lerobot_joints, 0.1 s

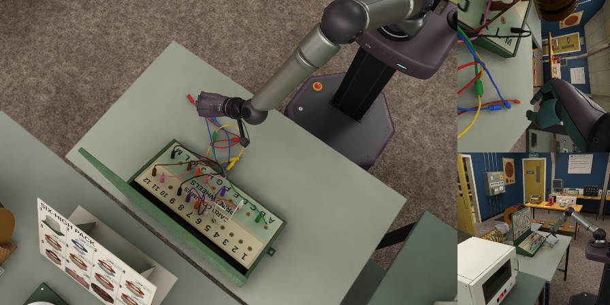R joints 15 63 -7 80 99 -43 -97, 562 -349 927, -40 -49 -78, 71 -70 9, 5, tips 15 32 124, 15 61 125, 6 44 74, -10 40 66, -22 39 60. Torso joints 789. Base. Camera 993 70 2192, -25 -20 -95, -60 80 -1
{"j1.pos": 15.2, "j2.pos": 62.6, "j3.pos": -6.6, "j4.pos": 80.1, "j5.pos": 98.7, "j6.pos": -43.3, "j7.pos": -97.5, "grip.pos": 6, "thumb_x.pos": 14.7, "thumb_y.pos": 32.1, "thumb_z.pos": 124.3, "index_x.pos": 15.4, "index_y.pos": 61.1, "index_z.pos": 125.2, "middle_x.pos": 6.5, "middle_y.pos": 43.7, "middle_z.pos": 74.4, "ring_x.pos": -9.8, "ring_y.pos": 40.3, "ring_z.pos": 66.1, "little_x.pos": -21.7, "little_y.pos": 39.1, "little_z.pos": 59.5, "t1.pos": 788.8, "forward.pos": 0.0, "left.pos": 0.0, "turn_left.pos": 0.0}

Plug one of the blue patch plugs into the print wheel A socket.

{"j1.pos": 18.3, "j2.pos": 70.4, "j3.pos": -7.4, "j4.pos": 74.9, "j5.pos": 95.4, "j6.pos": -39.6, "j7.pos": -101.8, "grip.pos": 6, "thumb_x.pos": 14.7, "thumb_y.pos": 31.8, "thumb_z.pos": 124.3, "index_x.pos": 15.1, "index_y.pos": 61.3, "index_z.pos": 125.3, "middle_x.pos": 5.7, "middle_y.pos": 43.5, "middle_z.pos": 74.0, "ring_x.pos": -9.9, "ring_y.pos": 40.3, "ring_z.pos": 66.0, "little_x.pos": -21.4, "little_y.pos": 39.1, "little_z.pos": 59.3, "t1.pos": 788.9, "forward.pos": 0.0, "left.pos": -0.1, "turn_left.pos": 0.0}
